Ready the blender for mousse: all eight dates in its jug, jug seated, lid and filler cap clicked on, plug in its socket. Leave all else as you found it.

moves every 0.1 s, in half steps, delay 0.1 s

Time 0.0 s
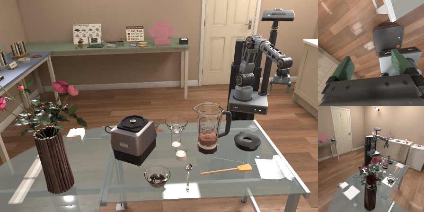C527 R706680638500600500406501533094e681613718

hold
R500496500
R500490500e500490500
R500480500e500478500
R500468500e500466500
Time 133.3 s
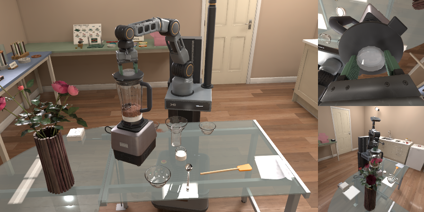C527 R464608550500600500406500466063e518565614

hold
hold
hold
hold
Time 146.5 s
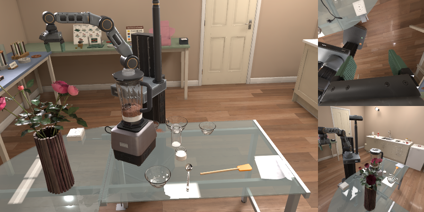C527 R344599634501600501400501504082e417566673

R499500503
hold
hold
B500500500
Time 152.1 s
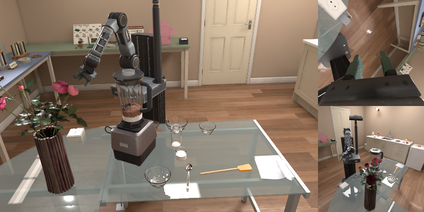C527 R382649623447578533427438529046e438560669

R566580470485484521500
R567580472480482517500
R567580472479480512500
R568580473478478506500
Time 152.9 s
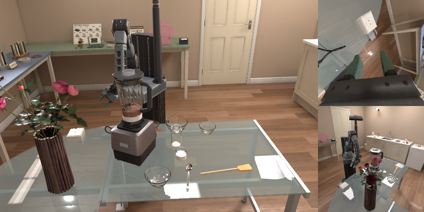C527 R411682611431573495429435527046e446568649

R577582489486480480500
R577580492490482476500
R581582496495482473500
R583582499501486471500
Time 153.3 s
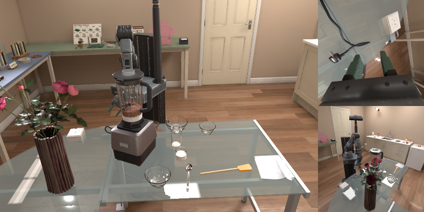C527 R427700609444580480417447520046e453576639

R583580502507488468500
R576574503510490471500
R566564505511494475500
R548544502508496481500
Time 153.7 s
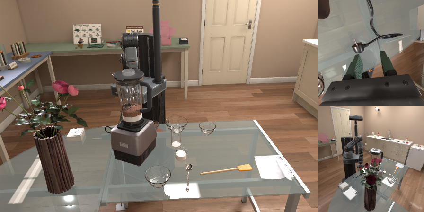C527 R444716609463591480407464510046e460586630

R532528502506498487500
R514514501
hold
hold
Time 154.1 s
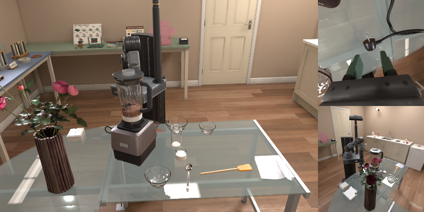C527 R450722610470594483405471508046e463590627

hold
hold
hold
hold
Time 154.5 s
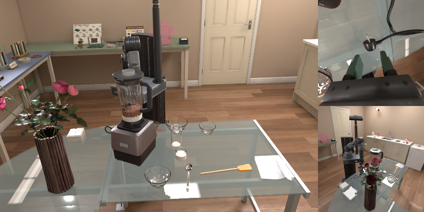C527 R450721610470594483405471508046e462590627

hold
hold
hold
hold
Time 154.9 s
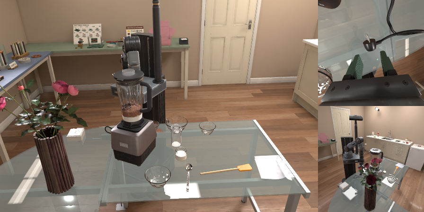C527 R449721610470594483405471508046e462590627

hold
hold
R500500500500498500496
R498506497
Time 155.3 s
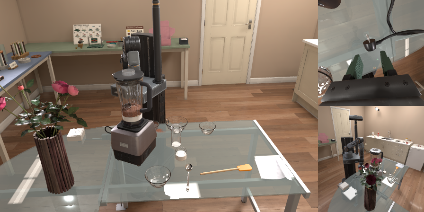C527 R449721610470594483405471508046e462590627

R494514494500496500500
R490522492500492500500
R488530491500490500500
R489534490500492500500
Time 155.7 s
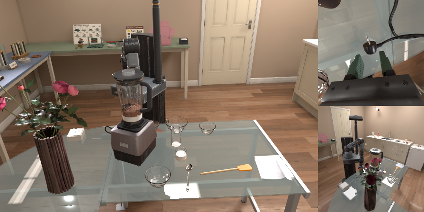C527 R448726608471594481404471503042e461594624

R489534490500494500500
R491526493500496500500
R492518495
R495512496
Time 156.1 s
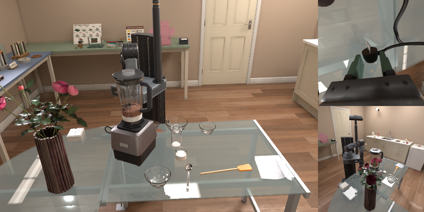C527 R446731607471594481404471500042e460599621

R496510498
hold
hold
hold
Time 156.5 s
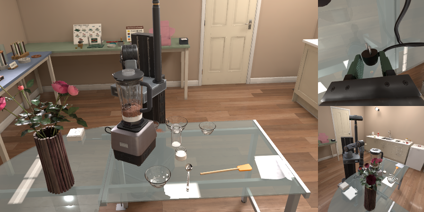C527 R445733606471594480404471500042e459601620

R500502500500500500460
R500502500500500500460
R500502500500500500460
hold
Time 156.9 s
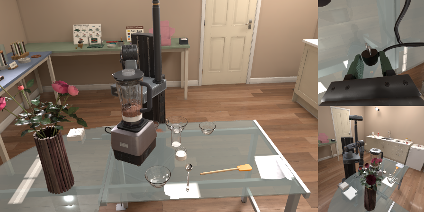C527 R445733606471594480404471500042e459601620

hold
R500502500502500499464
hold
R500502500500500500500
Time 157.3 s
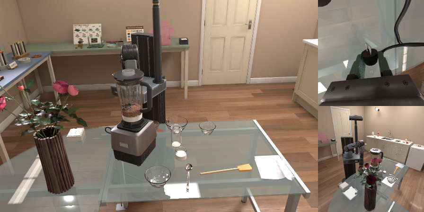C527 R445732606471594481404471500034e459601620

hold
hold
hold
hold
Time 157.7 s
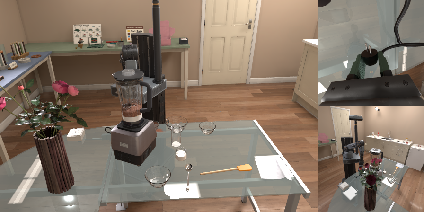C527 R445733606471594480405470500034e459601620

hold
hold
hold
hold
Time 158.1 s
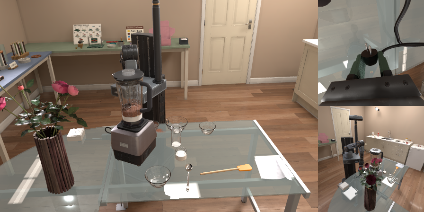C527 R445733606471594480405470500034e459601620

hold
hold
hold
hold
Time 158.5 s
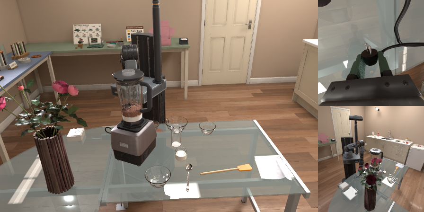C527 R445733606471594480405470500034e459601620

hold
hold
hold
hold
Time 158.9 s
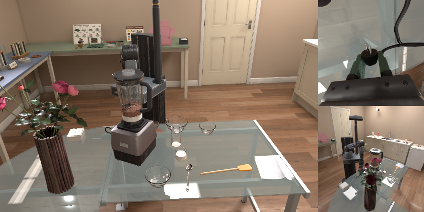C527 R445733606471594480405470500034e459601620

hold
hold
hold
hold
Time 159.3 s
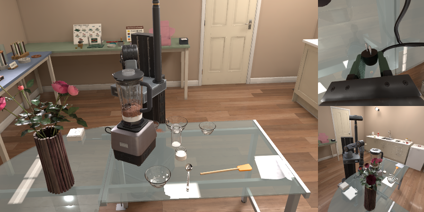C527 R445733606471594480405470500034e459601620

hold
R500494500
R500486500
R495476499502504499500
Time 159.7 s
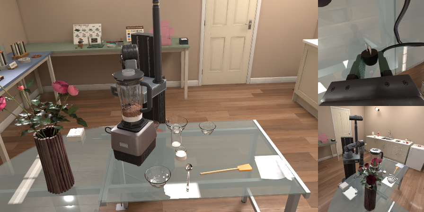C527 R445732606471594480405470500034e459601620

R485468495503510498500
R471464490504518495500
R458464488506524494500
R448468487505530492500
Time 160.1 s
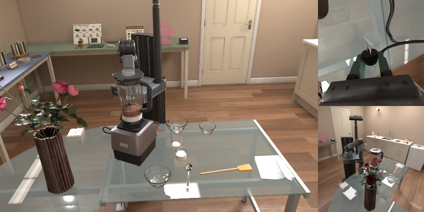C527 R441725605472595485404472508034e456595623

R442472485504534491500
R441476484503536489500
R444478484503536489500
R448478487500536488500
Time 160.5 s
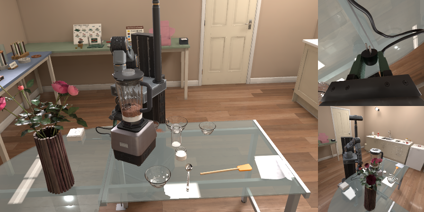C527 R429720602476597494407479530034e444590626

R452480489499534487500
R450482490496534486500
R450486490495534484500
R452486489496534481500
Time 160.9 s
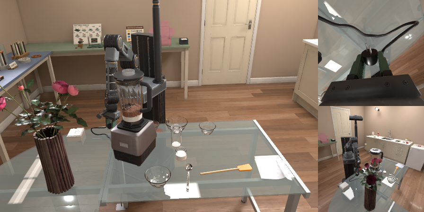C527 R419716600486599498415489552034e435587629

R454486490496532481500
R455488492493532481500
R456490493492532479500
R460492496491530477500
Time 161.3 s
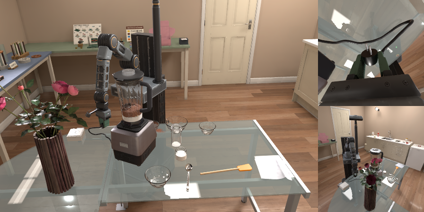C527 R410713597499600495429503570034e425587633

R462492495492528479500
R463494496491528477500
R465496495490528476500
R466498497492528475500
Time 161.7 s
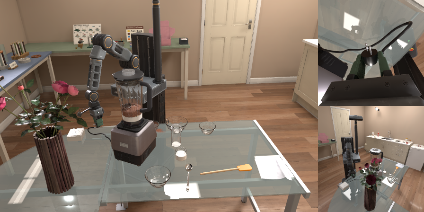C527 R402711596514598487446519582034e417587637

R467498499492526475500
R468498498492524475500
R469498500492524475500
R471500499491524473500
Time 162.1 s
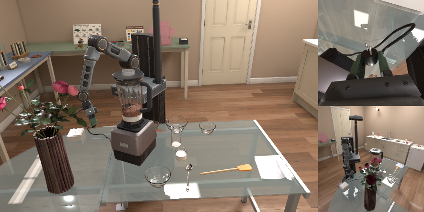C527 R395710595528593476466533588034e409590640

R472500500490524471500
R470502501491524470500
R470500501493524469500
R473502502493524469500
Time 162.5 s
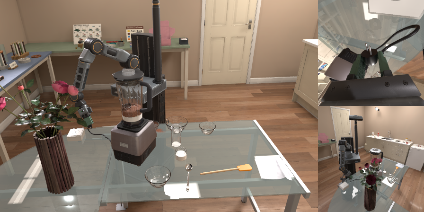C527 R387709595543582462493545589034e399596644

R476502503493522469500
R475502501493520472500
R475500501493520472500
R478500502492520472500
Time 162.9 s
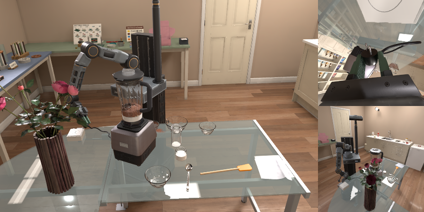C527 R382709595551571452513549586034e393601646

R476500503493522469500
R475502501493522469500
R473502502493520469500
R473500502493520469500
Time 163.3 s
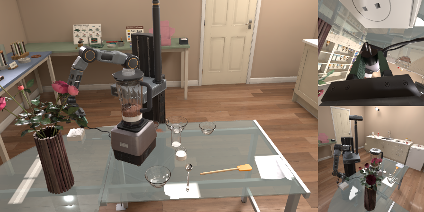C527 R377709595557556440537547580034e387609649

R474500504494520466500
R477502504495518468500
R479502503496518470500
R476502503495518468500
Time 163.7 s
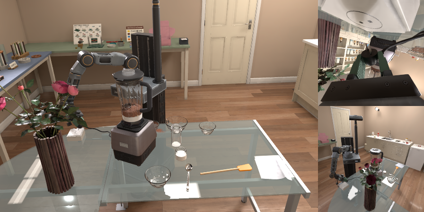C527 R372710596560538429560538571034e381619653

R477504504494518466500
R477504504496518465500
R477502504497518467500
R475502505497518467500
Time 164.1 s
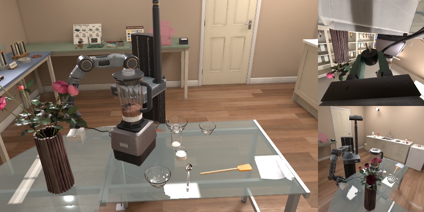C527 R367710597558523422574525562034e379626656

R476504507497518467500
R480504505498516469500
R483504503499512475500
R488502503499508482500
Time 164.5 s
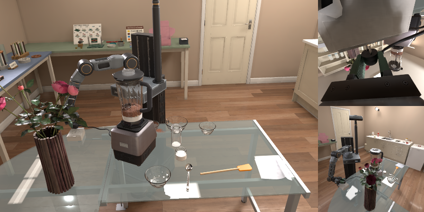C527 R362711598552508415585507552034e377635659

R492502502500506488500
R497500502500504493500
hold
R500500500
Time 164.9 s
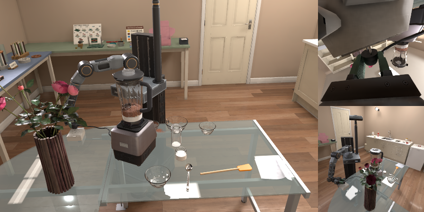C527 R361711599550505413587502550034e377637659

hold
hold
hold
hold
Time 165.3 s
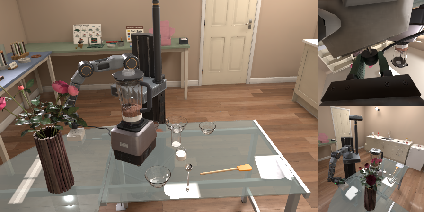C527 R361711599550505413587502550034e377637659

hold
hold
hold
hold
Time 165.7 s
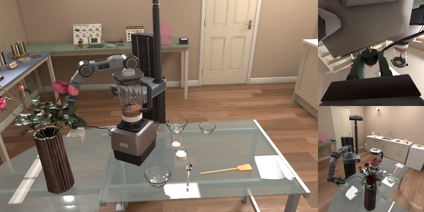C527 R361711599550505413587502550034e377637659

hold
hold
hold
R500504500500496500500
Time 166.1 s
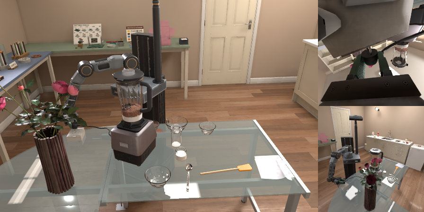C527 R361711599550505413587502550034e377637659

R497510499
R497514499499496498500
R498512501
R500506500500500500500
